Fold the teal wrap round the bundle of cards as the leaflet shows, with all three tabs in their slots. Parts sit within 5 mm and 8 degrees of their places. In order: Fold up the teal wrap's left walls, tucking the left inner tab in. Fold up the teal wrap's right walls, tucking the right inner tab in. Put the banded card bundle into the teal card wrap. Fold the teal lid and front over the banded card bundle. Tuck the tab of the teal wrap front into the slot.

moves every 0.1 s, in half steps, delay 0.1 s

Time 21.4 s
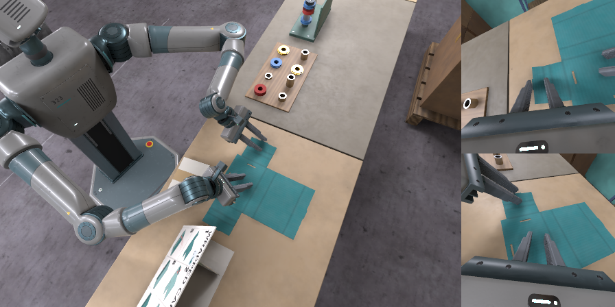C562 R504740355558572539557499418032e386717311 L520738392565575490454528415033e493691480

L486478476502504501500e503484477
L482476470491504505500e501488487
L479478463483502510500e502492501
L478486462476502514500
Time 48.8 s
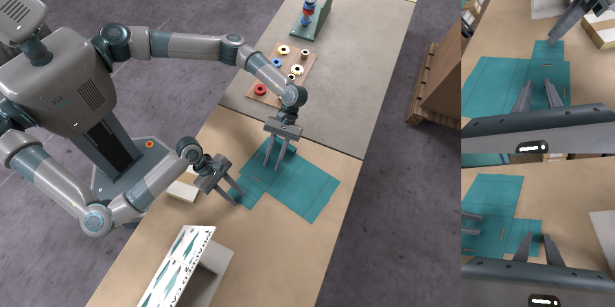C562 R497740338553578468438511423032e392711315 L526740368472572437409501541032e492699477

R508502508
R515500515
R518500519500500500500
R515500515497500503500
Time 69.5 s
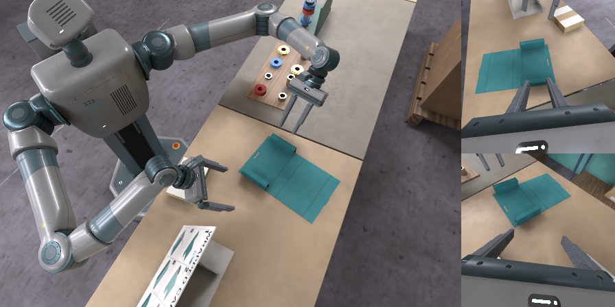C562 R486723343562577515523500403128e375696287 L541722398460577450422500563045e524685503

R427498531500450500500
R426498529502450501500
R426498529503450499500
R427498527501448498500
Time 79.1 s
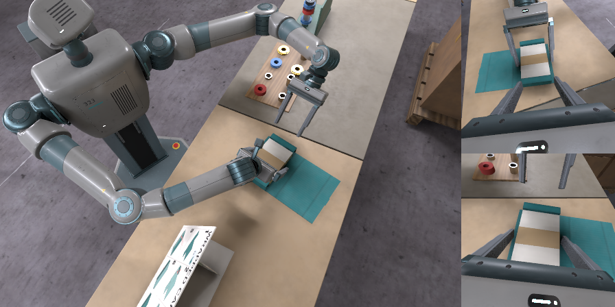C562 R526739376541576551578500437128e417699321 L541722398460577450422500563096e524685503

L498496499500500500532
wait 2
L496498500
R495496496
R488492488
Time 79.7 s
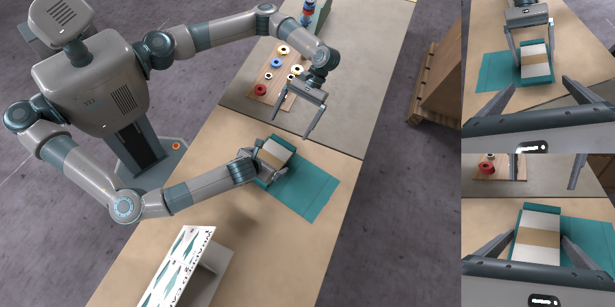C562 R526739376540576551578500437128e417699321 L542722398460577450422500563128e524685502

R475488473 L498498495
R461484454 L500498480
R446482435498502499500 L503496458
R435482419 L507496429e527514429
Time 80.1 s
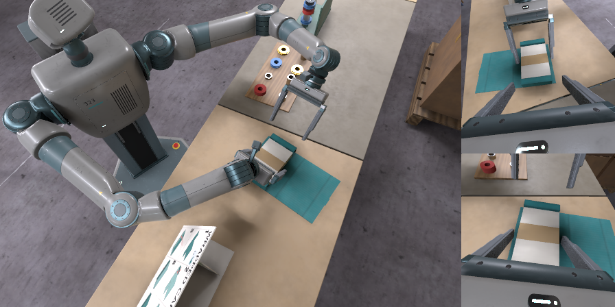C562 R524738372541576550578500437128e414699317 L542722397460577450422500563128e524686502

R430486417498508499500 L510496402502500501500e535514402
R434490423498514499500 L514498379
R446496439496520498500 L516498365502500501500
R462496457495528496500 L516496359
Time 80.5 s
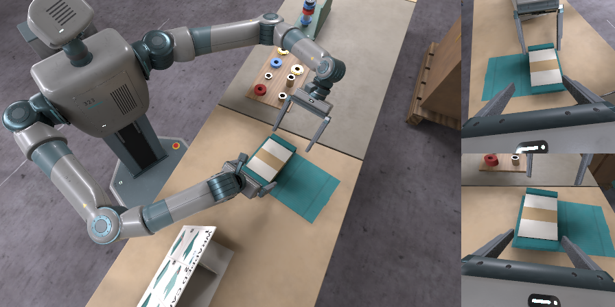C562 R513736359543577548575499434128e403699306 L543722383459577450422499563128e529688488

R476496474495532496500 L517496357500500500500
R486496487495532496500 L517496357500500500500
R489496495495528496500 L517498357502500501500
R494498499497522497500 L517498357
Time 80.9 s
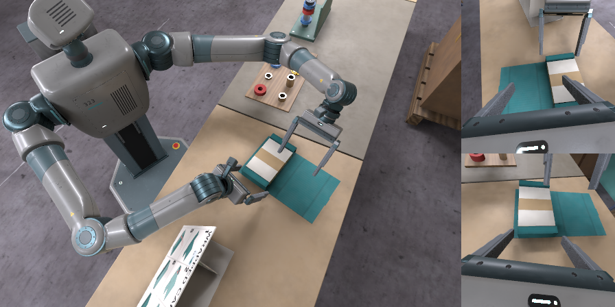C562 R509735354552577538563496423128e395699299 L547722360458576451423498563128e533690465

R494498499499516497500 L516508365
L512520379500498500500
L510540404500498500500
L507558433
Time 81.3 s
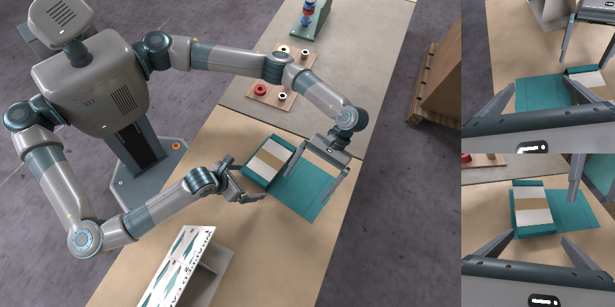C562 R508735353556576531555494417128e393699298 L550723338457576452423496563128e531689440

L504566460
L502560481
L499542493
R497498501
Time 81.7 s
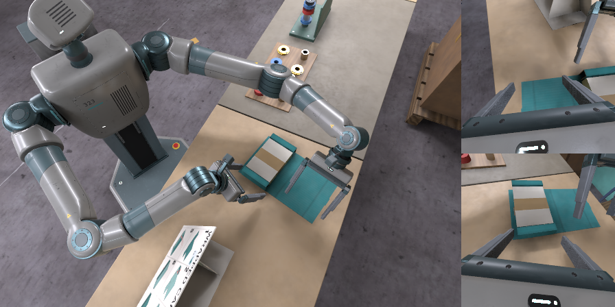C562 R508735353557576531554494416128e393698298 L551732329457576452423496563128e529692430

hold
hold
L497498501502500501500
hold
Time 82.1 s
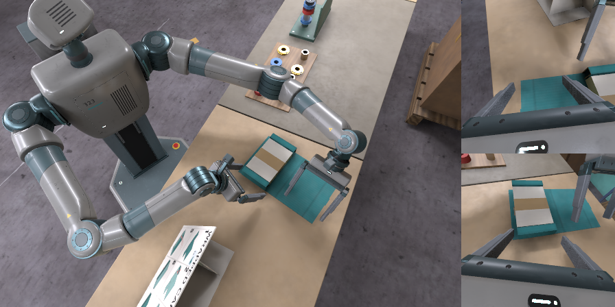C562 R508735353557576531555494416128e393699298 L551735329457576452422496563128e529693430

hold
hold
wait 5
R500506500498500499500 L493506501
R504514500 L492514503
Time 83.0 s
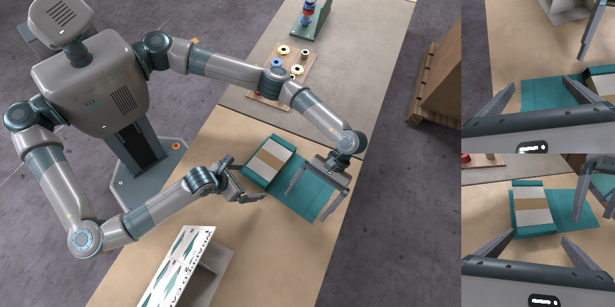C562 R508735353557576531555494416128e393699298 L551736329457576452422495563128e529693429

R507524499 L491520505
R507530499 L493520506
R503528499 L487516510499500497500
R500524500 L481508513
